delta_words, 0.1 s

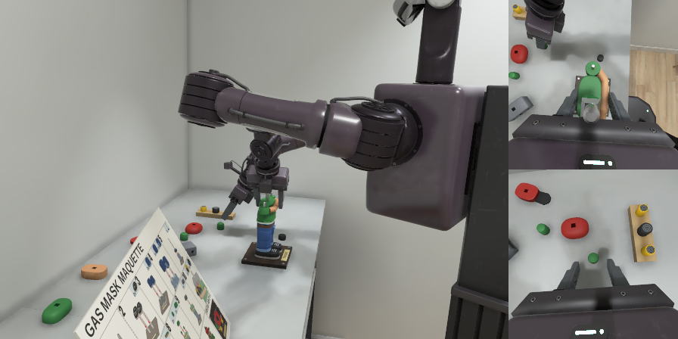R -78 476 1381, -49 86 10, 20 0 98, 52. L 56 367 1171, 9 89 45, 98 0 -21, 55. Base. Camera 536, 1 22 97, 100 -3 0

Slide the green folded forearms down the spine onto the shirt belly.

R right 0 L away 1 tipaway 0 open 10 B500500500
